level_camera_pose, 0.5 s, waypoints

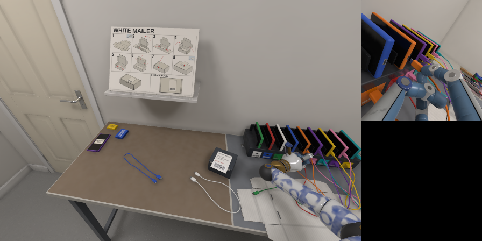R 618 609 534, 92 -1 38, 38 1 -92, 13, tips 0 28 101, 7 3 144, -6 4 144. Base. Camera 722, 0 60 80, 100 0 0
R655652384592499538538501408013t500500500i500500500m500500500 B500500500

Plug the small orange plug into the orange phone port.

R658654386591499541541502409000t500501501i495499497m504499498
